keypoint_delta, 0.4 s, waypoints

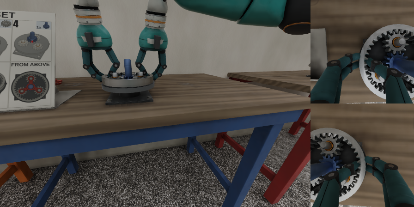R -18 62 422, -11 95 29, 96 2 28, 11, tips 0 -15 145, 12 12 146, -12 13 147. L -175 60 391, -5 95 30, 99 2 10, 11, tips 0 17 145, 12 -11 146, -12 -12 146. Base. Camera 138, 0 39 92, 100 0 0

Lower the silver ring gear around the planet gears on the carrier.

R500499499492499497508500502t500495500i500505499m500505500 L500499499508499501493499499t500504500i500497500m500495500 B500500500
